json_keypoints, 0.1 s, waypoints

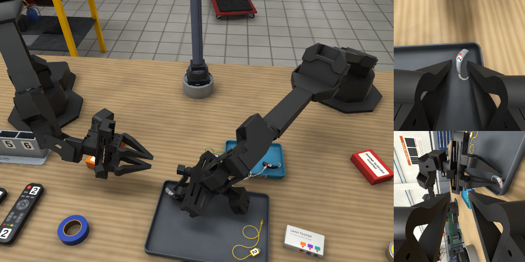R 384 -144 114, 16 95 -25, 3 -26 -97, 26. L 409 -86 16, -25 -58 -77, -92 38 1, 22. Camera 826 -71 633, -71 6 -71, 9 100 -1
{"right": {"points": [364.2, -258.7, 143.8, 383.1, -138.2, 136.4, 384.4, -150.1, 91.5]}, "left": {"points": [438.4, -15.6, 108.7, 389.4, -77.5, 16.0, 428.1, -93.6, 15.8]}}

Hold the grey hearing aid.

{"right": {"points": [363.3, -258.7, 143.6, 383.0, -138.3, 136.4, 384.4, -150.2, 91.5]}, "left": {"points": [440.3, -15.0, 115.9, 391.1, -77.2, 23.4, 429.9, -93.3, 23.2]}}
